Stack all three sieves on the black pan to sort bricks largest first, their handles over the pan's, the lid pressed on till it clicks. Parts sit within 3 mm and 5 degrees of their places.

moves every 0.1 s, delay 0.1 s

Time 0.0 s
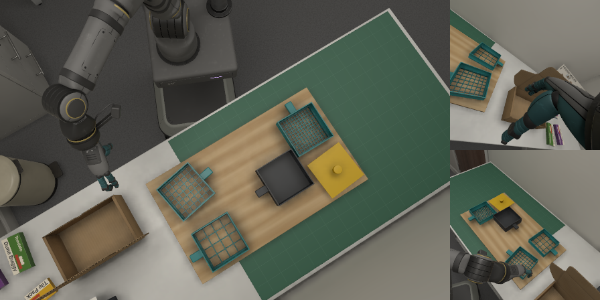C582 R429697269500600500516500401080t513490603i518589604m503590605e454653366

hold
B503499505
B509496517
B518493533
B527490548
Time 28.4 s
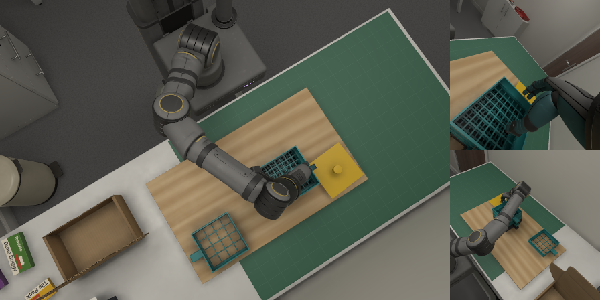C582 R548721268502600501584498554062t513502604i518576606m503577605e465690299

B500521500
hold
hold
hold
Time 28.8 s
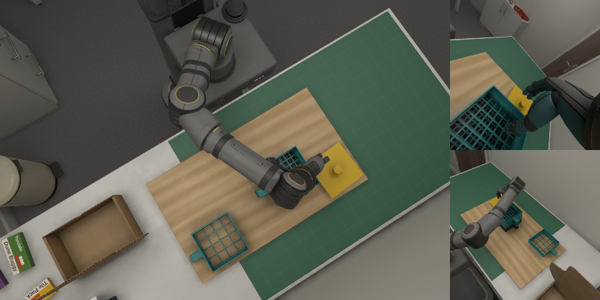C582 R554721272502600501584498554062t513502604i518576606m503577605e474690305

hold
hold
hold
R500490498500502500500
R499481494500506500500
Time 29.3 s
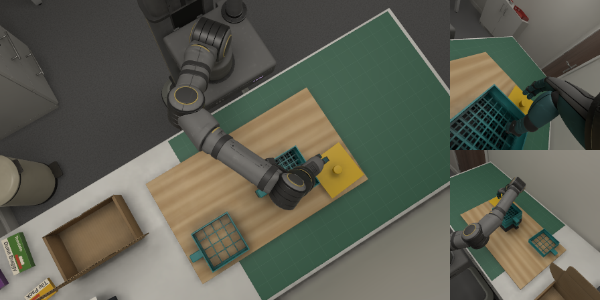C582 R554721272502600501584498554062t513502604i518576606m503577605e474690304

R498474484501514500500
R495474474501522501500
R493480466502529501500
R491487463502532501500
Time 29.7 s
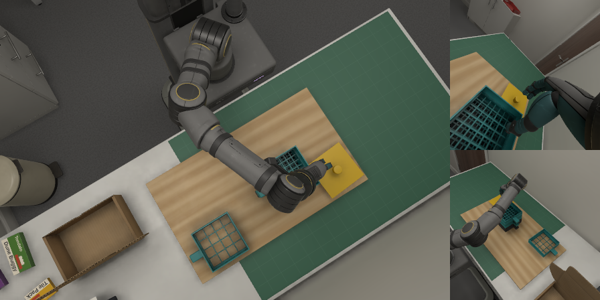C582 R553714267502600501591498541062t513502604i518576606m503577605e476687306

R488494462502532500500
R486497462502532500500
R483500462502532500500
R482501462502533500500
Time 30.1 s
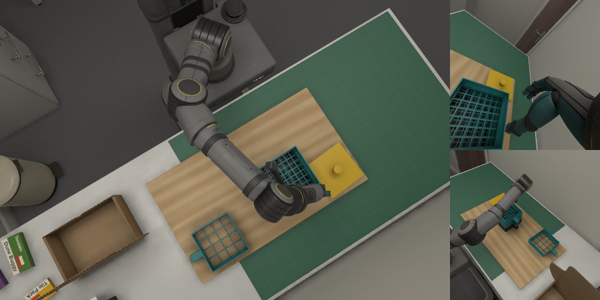C582 R549711254502600504600498503062t513502604i518576606m503577605e475684307

R479503462501533500500
R477504462501532500500
R475505463501532500500
R473506465502532499500
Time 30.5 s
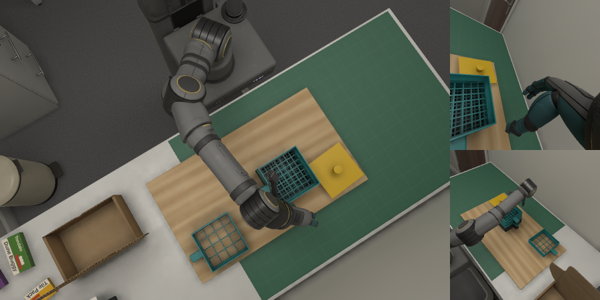C582 R543711240504600505593498463062t513502604i518576606m503577605e474682309

R471507467502532499500
R469507468501532499500
R468508469501532499500
R467508470501532498500
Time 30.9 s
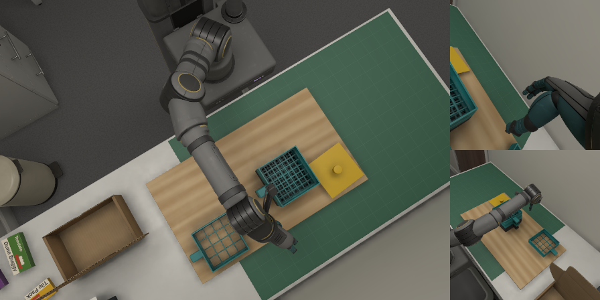C582 R533714228507600506571499430062t513502604i518576606m503577605e473681310

R466508473501532498500
R464508475501532498500
R463508478500532499500
R463508479500532499500
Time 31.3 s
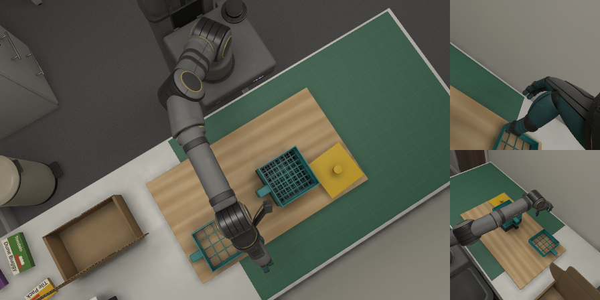C582 R521717218512599504538499408062t513502604i518576606m503577605e473680311

R463509482500533498500
R463510484500533498500
R462511486500532498500e499502499
R463512488500532498500e496506496
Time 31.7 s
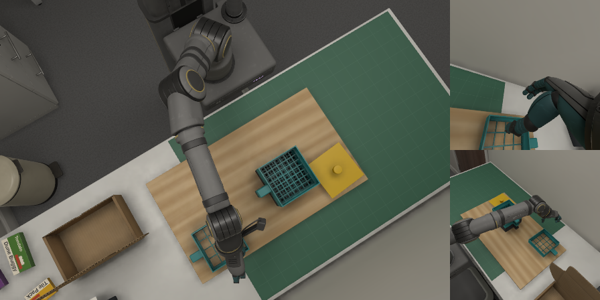C582 R507720211515599499499499400062t513502604i518576606m503577605e474678312

R463513490499532498500e494509495
R464514492499533499500e496509495
R465516495499533499500e497510494
R466518496499533499500e497512493
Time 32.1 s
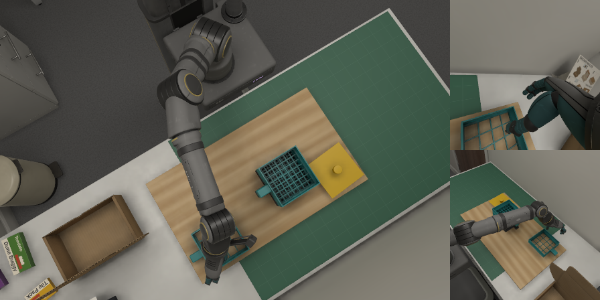C582 R494725207516599493460500408062t513502604i518576606m503577605e472681310

R468522498499532498500e498513493
R470526500498531498500e498514491
R475531501499527499500e498517491
R481532502499521500500
